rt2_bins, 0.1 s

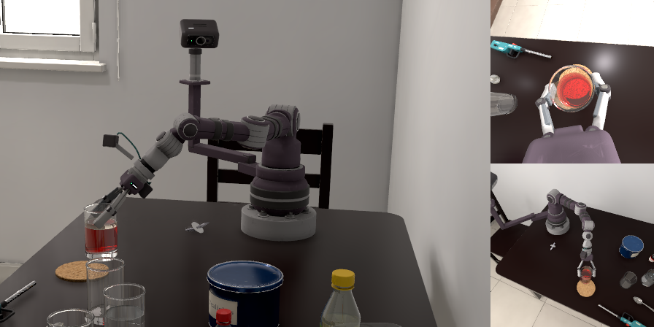R 458 7 109, 65 -27 -71, -38 -93 0, 59. Camera 1112 1249 526, -61 -76 -22, -78 62 3

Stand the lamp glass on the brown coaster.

0 131 127 122 129 128 131 119
